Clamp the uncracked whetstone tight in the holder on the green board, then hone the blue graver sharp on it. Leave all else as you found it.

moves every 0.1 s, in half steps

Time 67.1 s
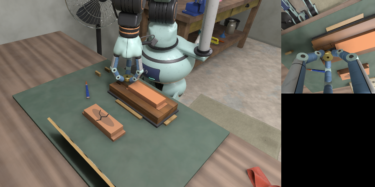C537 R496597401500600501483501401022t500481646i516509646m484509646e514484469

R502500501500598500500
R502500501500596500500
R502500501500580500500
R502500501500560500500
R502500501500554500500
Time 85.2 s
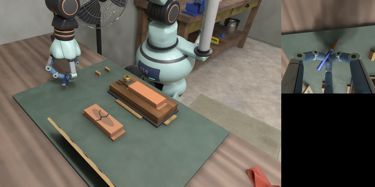C537 R444605406492599491599509514006t500485632i507506631m493506633e497492464

R518470517475522515500
R526474521476524513500
R531478523475526511500
R537480529477528507500
R544484534479528501500
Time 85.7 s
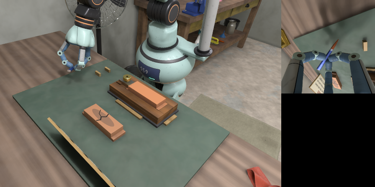C537 R451598411476593473597521487006t500485632i507506631m493506633e509482478

R549490536484530497500
R552496540489532490500
R551502537494530484500m503495497
R547508533500530480500
R539514529508528477500
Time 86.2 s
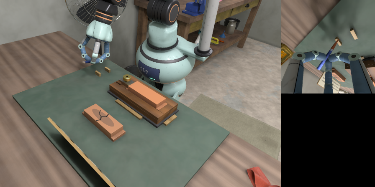C537 R463597420475592470591512460006t500485632i507506632m493506633e518477488

R533518524514526475500
R525520516517526477500
R520522514519524478500
R515524509519522478500t500504498i500497499
R510528507521520479500
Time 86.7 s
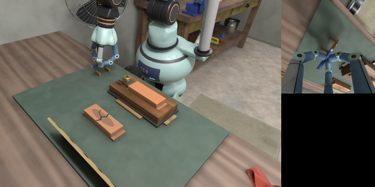C537 R472603427492599490578500438006t500485632i507506632m493506633e514479482

R505528503518516484500
R502524501511510490500
R500518500505506494500
R500512500
R500508500
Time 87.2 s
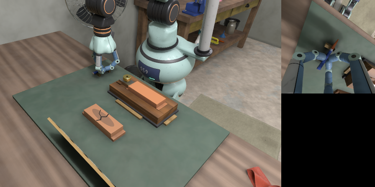C537 R473609428501600501572500431006t500485632i507506632m493506633e509483475

hold
R500500500
hold
hold
R501498498
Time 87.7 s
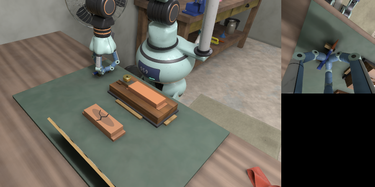C537 R473609427501600501572500431006t500485632i507506632m493506633e509483475

R502498496
R504500497
R504502497
hold
hold
hold
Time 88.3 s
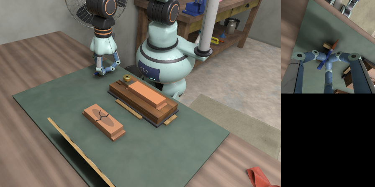C537 R474609427501600500572500431006t500485632i507506632m493506633e509483475

Rt500502499i500498500m501497498
Rt500500499i499500500m501500500
Rt500498500i502501500m498501500
R500498500t500495500i504502500m496502500
Rt500490500i510505500m487507499
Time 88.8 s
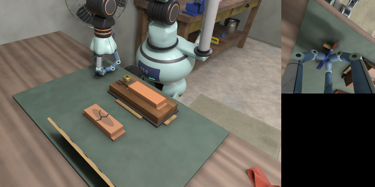C537 R473609427501600500572500431011t500482632i510507632m491507633e509483475

R500500500t500493500m488506499
R502504501t500497501i508504501m491504500
R502508501
R502508501m499499500
R501508503t500501500
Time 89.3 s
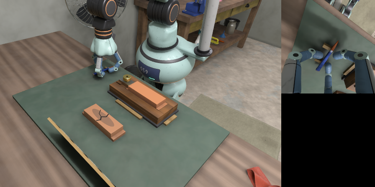C537 R474610427501600500572500431029t500477633i519511633m481511633e508483474

hold
R502502501
hold
hold
Rt500505500i496497500m504498500
hold
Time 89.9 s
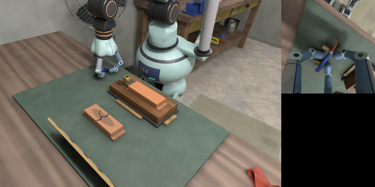C537 R474611427501600500572500431027t500479633i518511633m481511632e508483474

Rt500505500i496497500m504498500
Rt500504500i496497500m504498500
Rt500504500i496498500m504498500
Rt500504500i495498500m504498500
Rt500502500i495497500m504498500
